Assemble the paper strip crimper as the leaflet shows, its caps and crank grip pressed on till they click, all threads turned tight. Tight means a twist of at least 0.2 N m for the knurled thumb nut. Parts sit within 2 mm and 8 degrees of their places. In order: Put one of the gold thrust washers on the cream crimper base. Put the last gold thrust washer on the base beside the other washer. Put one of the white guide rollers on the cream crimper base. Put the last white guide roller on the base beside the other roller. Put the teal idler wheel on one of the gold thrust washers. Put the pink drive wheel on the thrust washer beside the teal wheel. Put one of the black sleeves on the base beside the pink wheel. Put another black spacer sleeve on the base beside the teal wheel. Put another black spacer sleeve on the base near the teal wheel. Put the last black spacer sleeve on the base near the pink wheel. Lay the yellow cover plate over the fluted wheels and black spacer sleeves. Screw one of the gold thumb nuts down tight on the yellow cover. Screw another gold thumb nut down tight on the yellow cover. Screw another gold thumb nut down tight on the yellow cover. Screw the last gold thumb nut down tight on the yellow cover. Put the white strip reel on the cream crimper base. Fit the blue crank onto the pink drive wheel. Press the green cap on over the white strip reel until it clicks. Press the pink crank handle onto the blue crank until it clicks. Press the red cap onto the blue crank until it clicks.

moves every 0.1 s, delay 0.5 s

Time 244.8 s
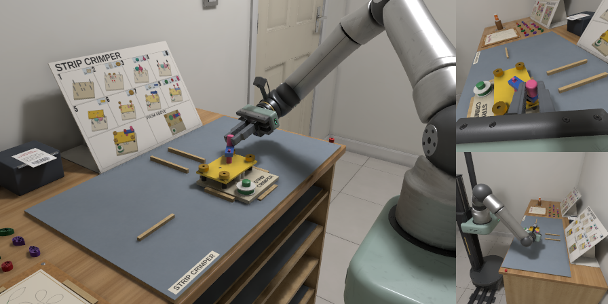C526 R503601478430533437436508576017e591517473

hold
hold
R499500500500500500500
hold
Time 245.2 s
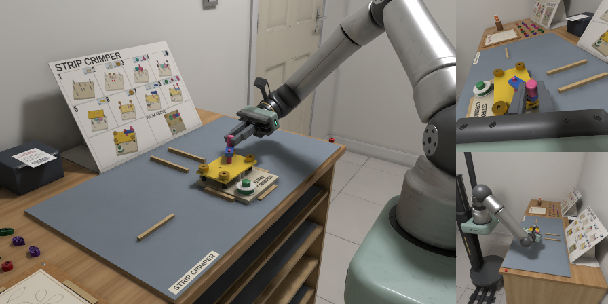C526 R503602478429532437436507576017e591518473

R499501500
hold
hold
R500500500
hold
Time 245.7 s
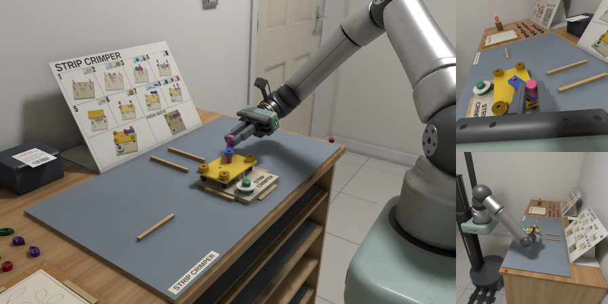C526 R503601478429532437436507576017e591518473

hold
hold
R500500500500500500510
R500500500500500500509
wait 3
R500497500500500499500
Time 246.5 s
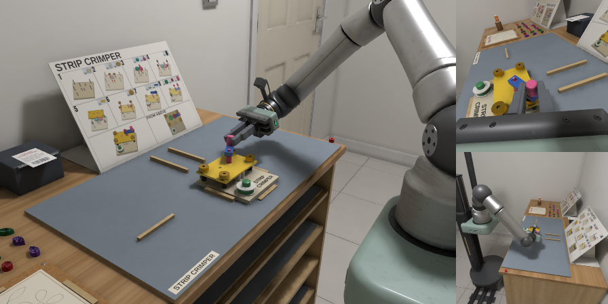C526 R503601478429532437436507576017e591518473

R501492499
R501482499
R503474502
R514480508501502500500
R526492516501504500500
